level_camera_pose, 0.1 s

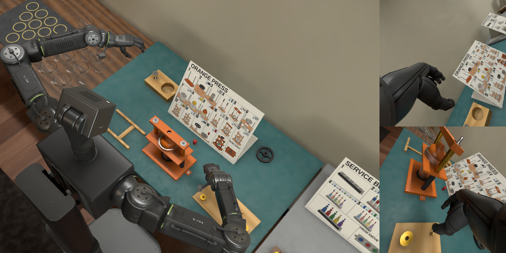R 142 1506 667, -2 100 2, -20 -2 98, 24, tips 13 14 104, 13 66 105, 5 36 62, -8 34 55, -18 33 50. L -169 1246 1112, 42 90 9, -88 43 -19, 48, tips 12 -9 105, 17 -70 106, 3 -70 106, -11 -70 102, -23 -72 92. Base. Camera 1622, 4 85 52, 100 -5 0
R535877417498600502480498598024t500500500i500500500m500500500r500500500l500500500 L458811528542590509412543481048t500500500i500500500m500500500r500500500l500500500 B500500500

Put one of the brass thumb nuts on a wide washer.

R534887405499600500482500598028t500497500i500502500m500500501r500500501 Li500499500m500499500r500499500
